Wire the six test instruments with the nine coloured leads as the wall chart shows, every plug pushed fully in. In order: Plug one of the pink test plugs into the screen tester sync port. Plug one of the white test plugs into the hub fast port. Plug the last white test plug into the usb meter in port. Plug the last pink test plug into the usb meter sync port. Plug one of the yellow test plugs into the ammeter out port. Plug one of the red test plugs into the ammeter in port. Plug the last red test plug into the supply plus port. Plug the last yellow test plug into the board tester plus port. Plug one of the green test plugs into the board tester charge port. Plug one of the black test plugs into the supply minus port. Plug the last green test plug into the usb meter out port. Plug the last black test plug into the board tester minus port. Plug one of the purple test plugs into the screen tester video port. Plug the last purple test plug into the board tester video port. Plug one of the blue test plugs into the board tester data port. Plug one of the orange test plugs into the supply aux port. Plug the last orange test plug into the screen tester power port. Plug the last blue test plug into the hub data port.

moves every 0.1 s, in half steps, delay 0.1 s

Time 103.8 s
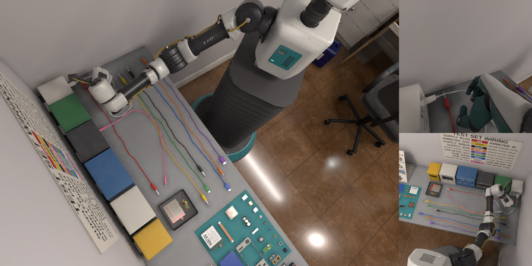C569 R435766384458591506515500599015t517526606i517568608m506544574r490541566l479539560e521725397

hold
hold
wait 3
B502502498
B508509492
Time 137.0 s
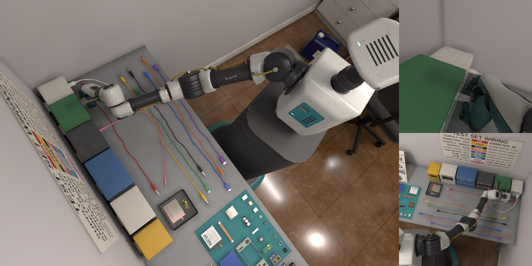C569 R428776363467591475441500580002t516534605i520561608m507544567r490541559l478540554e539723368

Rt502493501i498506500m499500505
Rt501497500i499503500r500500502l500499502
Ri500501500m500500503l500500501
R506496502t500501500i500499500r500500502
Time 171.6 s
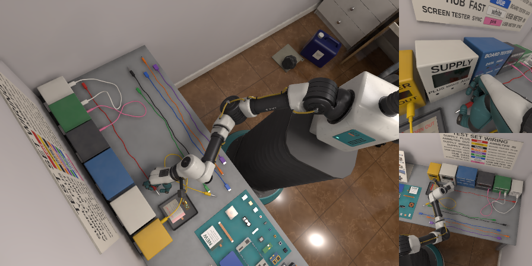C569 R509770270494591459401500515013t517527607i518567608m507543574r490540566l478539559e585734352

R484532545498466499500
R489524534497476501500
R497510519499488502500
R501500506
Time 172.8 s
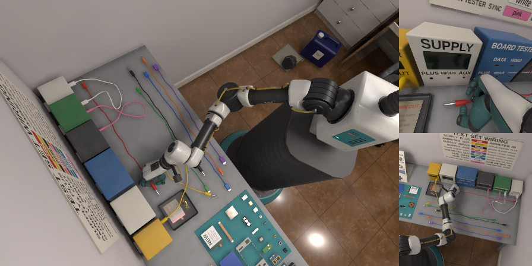C569 R506780275507591458401500484014t517526607i518567608m507543574r490540566l478539559e581729360

R503520499
R502514501500500500500
R502506501
hold
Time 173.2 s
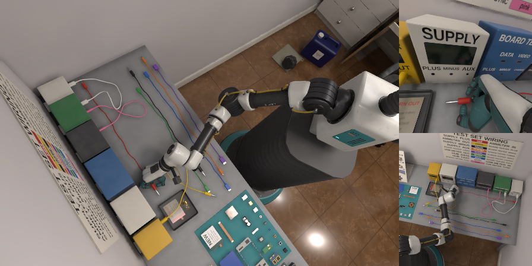C569 R506784274507590458402500483014t517526607i518567608m507543574r490540566l478539559e583732357

R502500501i499501500
Rt500505500i500495500
hold
hold
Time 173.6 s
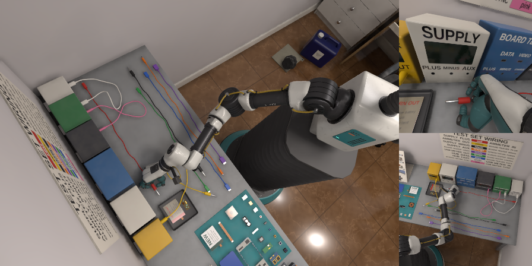C569 R506784274507590458402500483013t518527606i517567608m507543574r490540566l478539559e583732357

Ri500495500
Rt499502500
Ri500495500
Rt499499500i500499500
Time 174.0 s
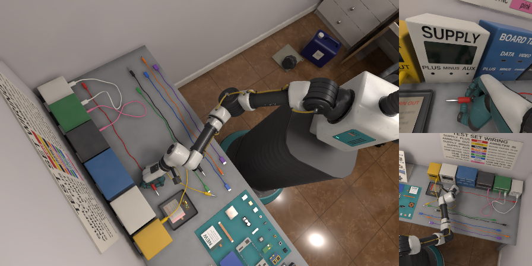C569 R506784274507590458402500483006t518531606i518561608m507543574r490540566l478539559e583732357

Rt500507497i501493496m500500499r500501499l501500499
Rt501514494i503487493m500500497r500500497l501500497
Rt502518491i504483490
Rt502515492i502487492m500500497r500500497l501500497
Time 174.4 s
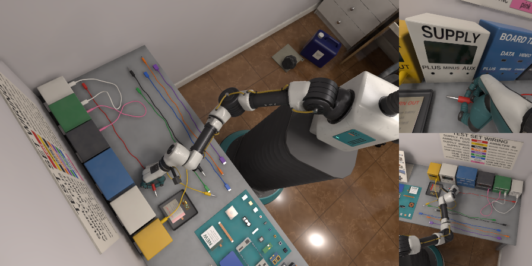C569 R506784274507590458402500483002t518533606i520557606m507543573r490540565l479539558e583732357

Rt502517491i501486492m500500497r500500497l501501497
Rm500500497r500500497
Rt501516491m500500497r500500497l500500498
Ri503486491m500500497r500500497l500500498
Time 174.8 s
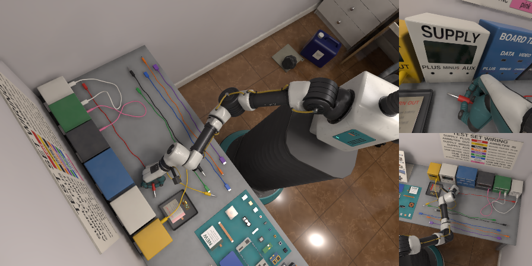C569 R506784274507591458402500483001t519534606i519556606m507543569r490540561l479540554e583732357

hold
R508480503m500500497r500501498l500501498
R521446509
R538418511t501514492i503487492m500501498l500501499
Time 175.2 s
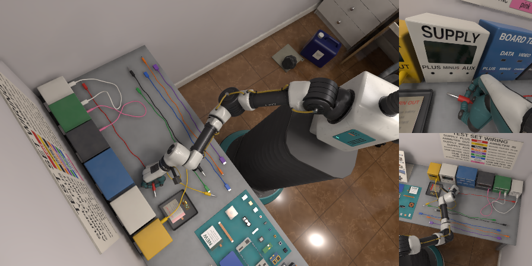C569 R506784274508591458401500483001t519534606i519557607m507543565r490540558l479540552e583731358

R564412509500502500500t500511494i502489494r499501499l500501499
R589430500500504500500t500513493i502488493m500501499
R609458488500504500500t501515491i503486491m500501499r500501499
R615480476501506498500t501516490r500502499
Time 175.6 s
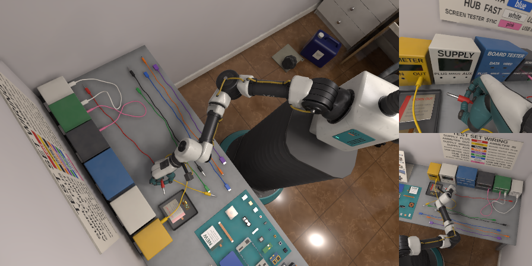C569 R517769276506591458401500485001t518534606i520557607m507544563r490541557l478541551e578719371

R615490461499508497500t502518490i500483490
R605492447498508499500
R592492434500510500500t502518490i503483490
R580494424500510500500
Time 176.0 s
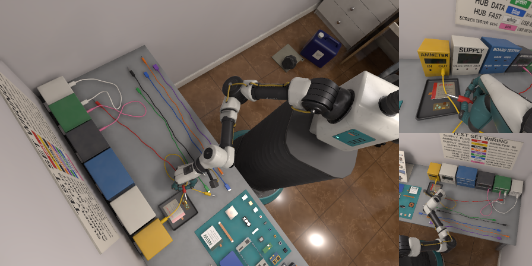C569 R539766270504590458401500490001t518534606i520556607m507545562r490543556l478541551e591734368

R572494411500512500500t502517490
R566496402500514500500t502515492i503486492
R563494395501514498500t501510495i502490495m500500499r500501499l500501500
R558494395501516498500t501508496i501492496
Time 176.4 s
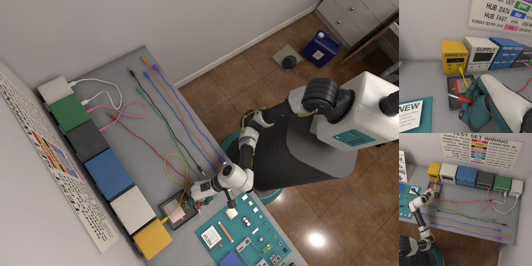C569 R553766253501590457400500498001t517534606i519556608m507545562r490543556l478541551e616752339

R551496402500520500500i502492495
R537498419499526502500m500500501
R511502459499532502500
R485504497500538500500
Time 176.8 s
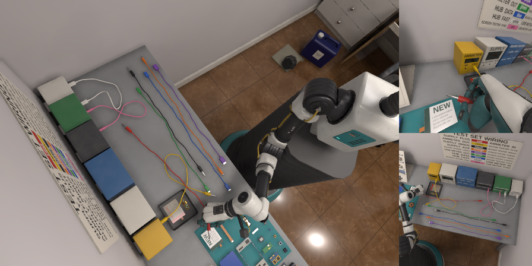C569 R563765233495591458401500512002t518534607i519557608m507545562r490544555l478542550e632750313

R468508522500542500500
R462506528500542500500
R461508529500542500500
R463506526500542500500
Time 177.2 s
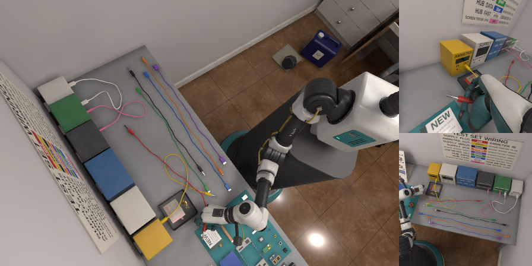C569 R557767235484591461408500538002t518534607i520557607m507545563r490544555l478542550e630748308

R462508528502542501500
R464508529502540501500
R464506529500540500500
R469504525499536502500
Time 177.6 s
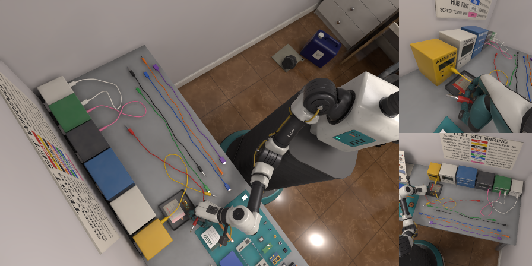C569 R549770240474591467422500563002t518534607i520557607m507545563r490544555l478542550e624746305

R483500515
R496498507502508501500
hold
hold
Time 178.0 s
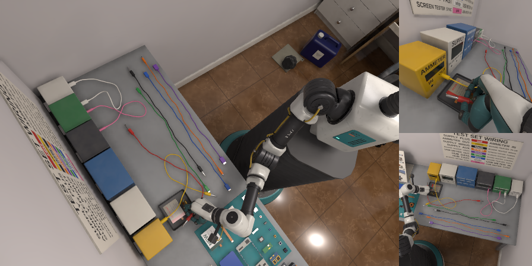C569 R544771244468591472434500575002t518534607i520557607m507545563r490544555l478542550e620744304

hold
R488508492500510500500
R474520488498522499500
R465524484498526499500
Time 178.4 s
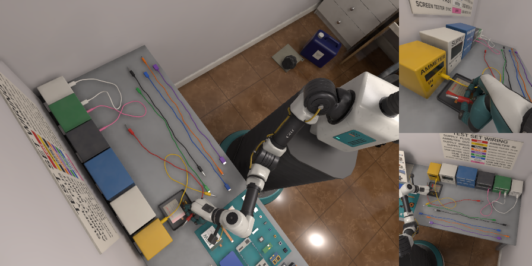C569 R544771244468591473435500576002t518534607i520557607m507545563r490544555l478542550e620743302

R467522485500524500500
R469516482500516500500t502511494i501490494r500499500
R473508482t502513493i501488493
R478502483t502514492i502487492
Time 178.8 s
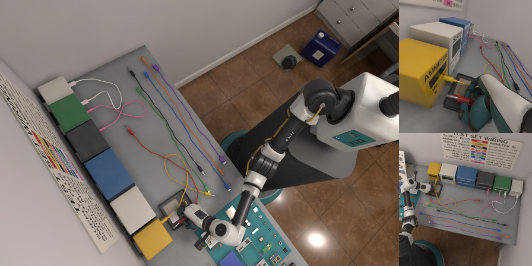C569 R536777240464591478448500586002t518534607i519557607m507545563r490544555l478542550e614736294

R483498486t502513493
R488496489t502509496i498491495m500500499r499501500
R492494494i500492496
R494494494
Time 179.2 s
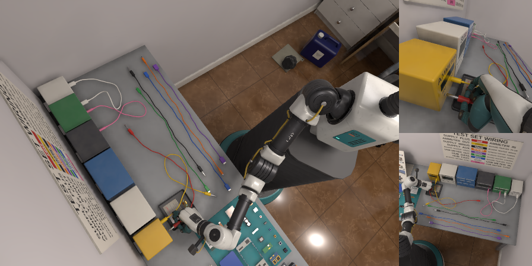C569 R532778237464591478449500586002t518534607i520556607m507545563r490543556l478542551e610732290

R494492494499496502500t502510495i501491495m500500501
Rt502512494i501489494
Rt503513493i503487492
Rt503515492i503486491
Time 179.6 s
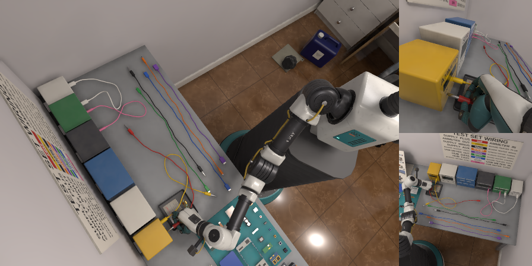C569 R531777236464591478448500585002t518534606i518557607m507545563r489544556l478542551e610731289

R495494497500500500500t503517491i503485490
Rt503518490i504483489
hold
hold
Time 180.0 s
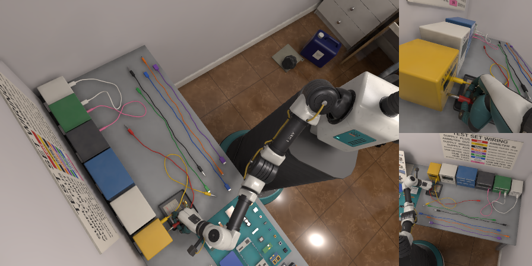C569 R531778236465591478448500585001t517534606i519556607m507545563r489544556l478542551e610731289

R507494504500502500500t504518490
R516496513499504502500
R516498513
Rt502514493i503487492m500500499
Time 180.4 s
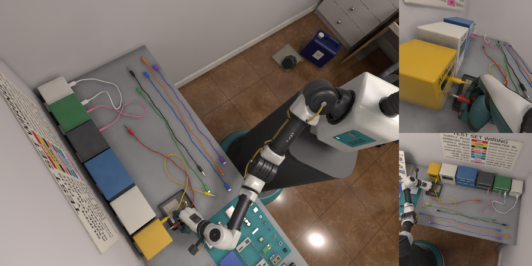C569 R533778238464591478449500586001t519534606i519556607m507545563r489544556l478542551e611732290

Rt501510496i502491495r500500499
Rt501508496i502492495
hold
Rt500509496
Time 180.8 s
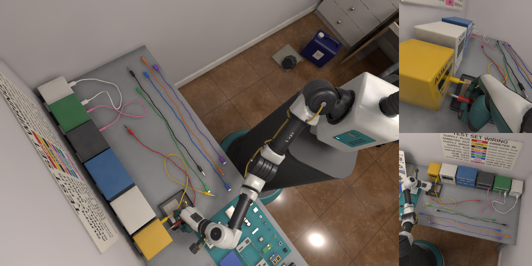C569 R533778238464591478449500586002t519534607i519556608m507545562r490543555l478542551e611733291

hold
R503498499500496500500
R503504499500492500500
R500508500500490500500
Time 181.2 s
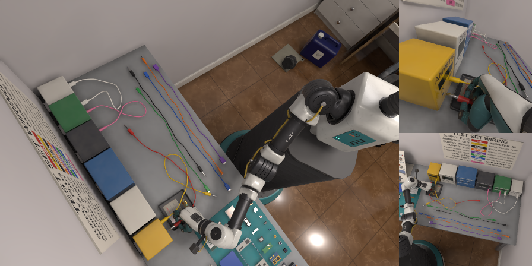C569 R533778238464591478448500585002t519533607i520556607m507545562r490543555l478542551e611733291

R498504499
R495498497
R493494496
R492494494
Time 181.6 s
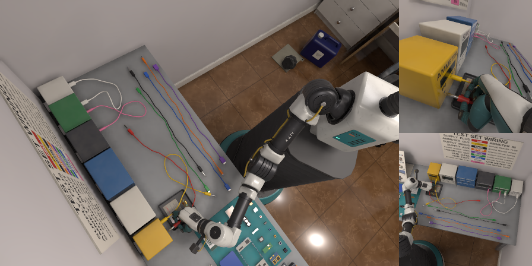C569 R532779237465591476445500583002t519533607i520556607m507545562r490543555l478542551e611734292

R494492494500498500500
R496492495
Rt500511494i501490495m500500501r500500501
Rt501513493i501488494
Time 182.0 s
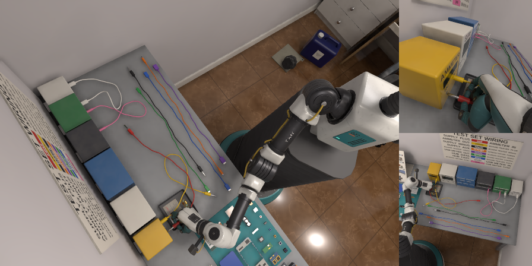C569 R531779237465591477444500583002t518534607i520557607m507545562r490543555l478542551e611733291

Rt502515492i502486493
Rt502516491i501485491
Rt503518489i500484489
Rt504519489i502482488
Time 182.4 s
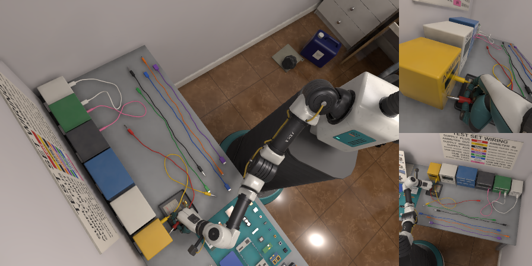C569 R531779236465591476444500583001t515534606i519556608m507545563r490543556l478542551e610732291

hold
Ri504482488
hold
R500494500
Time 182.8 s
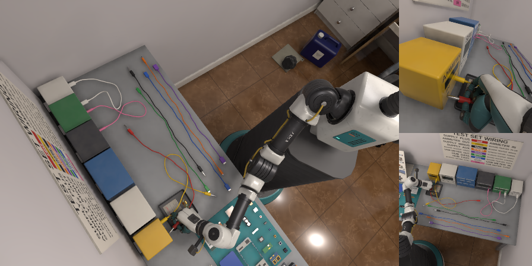C569 R531779236465591476444500583001t515534606i519556608m507545563r490543556l478542551e610732291

R500492500500498500500
R499490497
R501488496500498500500
R499488494500498500500
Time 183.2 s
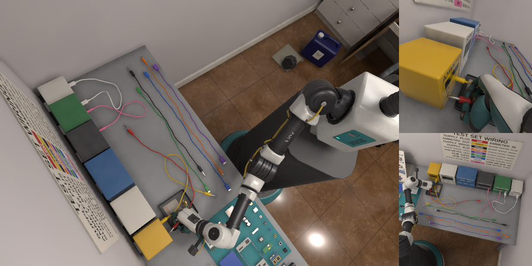C569 R531778236466591476443500582001t515535606i518556608m507545563r490543556l478542551e610732291

R499488494
R498490496
R498490496499498502500
hold
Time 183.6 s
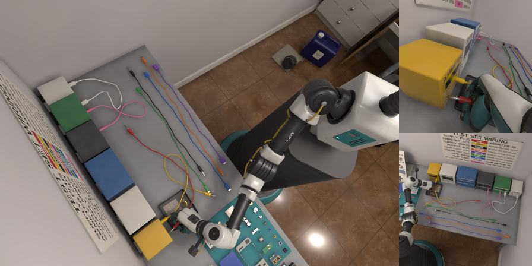C569 R531777236466591476442500582001t514535606i518556608m507545563r490543556l478542551e610732291

hold
R504496501500502500500
R510502507500504500500
R516506513500504500500
R518508517500504500500t504515491i503486491m500500499r500500499
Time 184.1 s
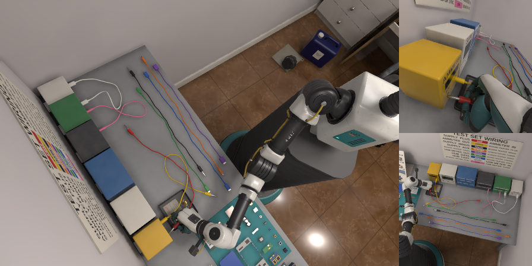C569 R531777236466591476443500582001t515534606i518556608m507545563r490543556l478542551e611733291

Rt503511495i502490495
R507498504t502509495i502491495
Rt502510495
hold
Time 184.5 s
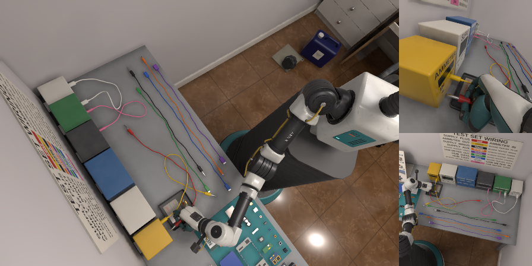C569 R533779238465591477444500583001t516534607i519556608m507545562r490543556l478542551e612735293

hold
R501500503500504500500
R497502505499506502500
R492504504499508502500
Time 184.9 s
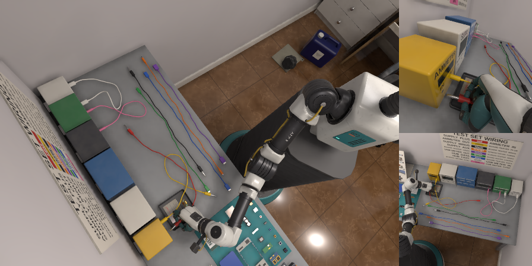C569 R533780238465591477446500584002t516534607i519556608m507545562r490543556l478542551e612734293

R492504504500508500500
R493500503
R496498499
R493496496
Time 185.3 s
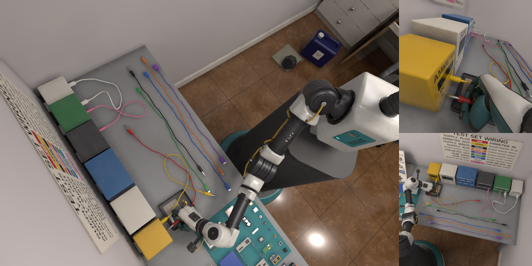C569 R531781239464591479449500586002t516534607i519556608m507545562r490543556l478542551e610732291

R492496494
R493492493499498502500t502512494i501489494m500500501
R496488492499494502500t502514493i502487492
Rt503515492i503486491
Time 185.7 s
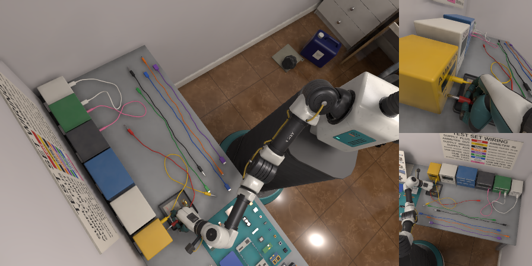C569 R530781238464591479449500586001t516534606i518557608m507545562r490543556l478542551e609731290

Rt504517491i504484490
Rt504519489i504483488
Ri504482488
hold
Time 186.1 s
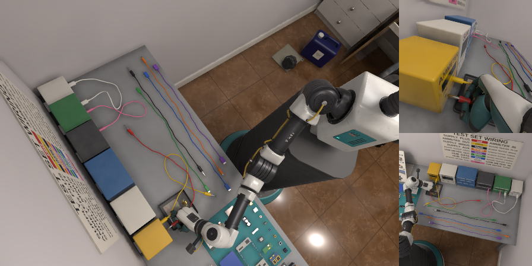C569 R530780238464591478448500585001t516534606i518556608m507545563r490543556l478542551e609731290

hold
R507496504500502500500
R514500512
R516502513500502500500
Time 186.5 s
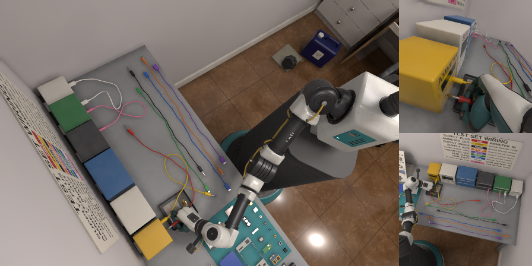C569 R531780238463590478448500586001t516534607i519556608m507545563r490543556l478542551e610731290

Rt503516491i503486491m500500499
Rt502511494i502490494
Rt502510495i502491495
hold
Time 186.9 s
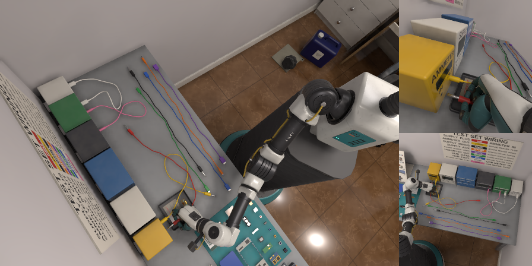C569 R532781239463590478449500586001t517534607i519556608m507545562r490543556l478542551e611733292

hold
R504490498
R506484494
R506480492
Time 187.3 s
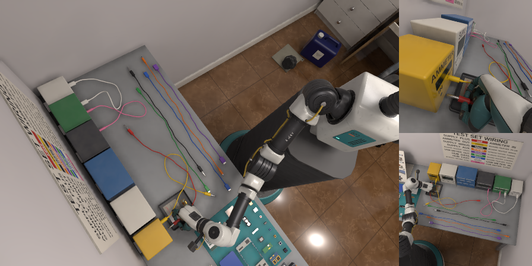C569 R532780239463590478449500586002t517534607i520556608m507545562r490543556l478542551e611733292

R506482492
R507482493501498498500
R507482493
R502486494
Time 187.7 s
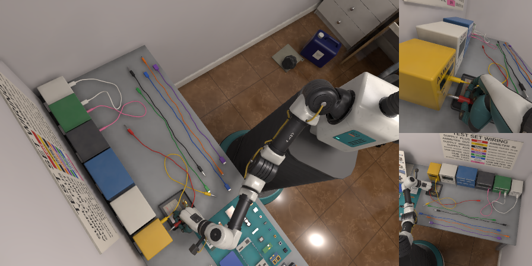C569 R533777237464591478448500586002t517534607i520556608m507545562r490543556l478542551e611733291

R496492495
R493496496
R493496496
R496496495499498502500
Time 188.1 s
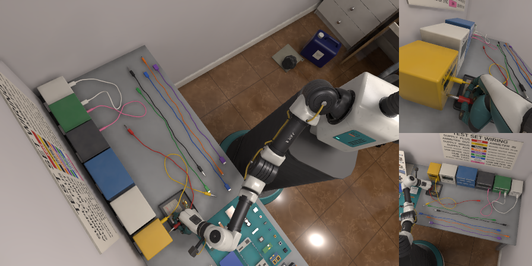C569 R532776236464591478448500585001t517534607i520556608m507545562r490543556l478542551e611731289

R496494495
R498494499500498500500
R500494500500498500500
hold
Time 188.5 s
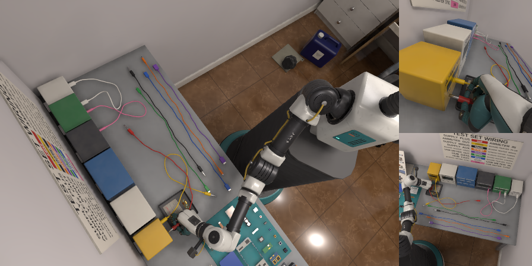C569 R531776235464591478447500585002t517534607i520556608m507545562r490543556l478542551e610730288

hold
hold
R498494499500494500500
R495492497500488500500
R492490494500488500500
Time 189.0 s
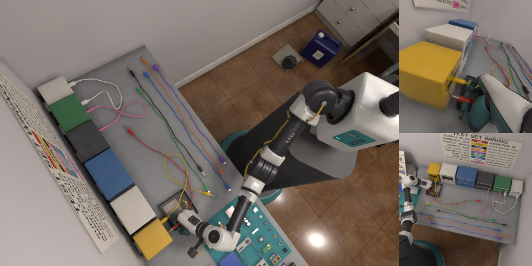C569 R530776235465591477445500583002t517534607i520556608m507545562r490543556l478542551e610730289

R493492493500492500500
R492494490t501509496m500500501
R491494489499498502500t502511495i501488494
R490494486t503513494i502487492
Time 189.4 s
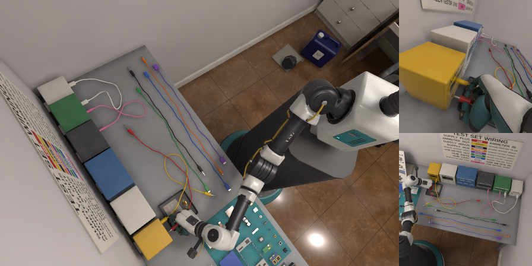C569 R529776234466591476441500581001t516534606i519557608m507545562r490543556l478542551e609730289

R489494483t504515493i503485491
R487494487t504516491i504484489
R488496492t503518490i504482488
R488494489t504519490i504481488
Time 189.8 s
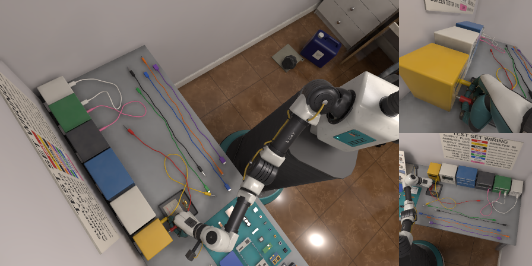C569 R528775233466591475441500581001t516535606i518557608m507545563r490543556l478542551e608728287

R488494485
R484496484
R481494485
R482494483
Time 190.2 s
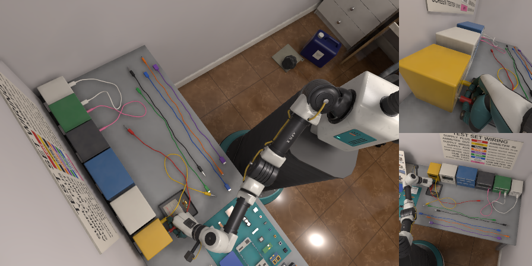C569 R526775231466591475441500581001t515535606i518557608m507545563r490543556l478542551e607726286

R489494483
hold
hold
hold
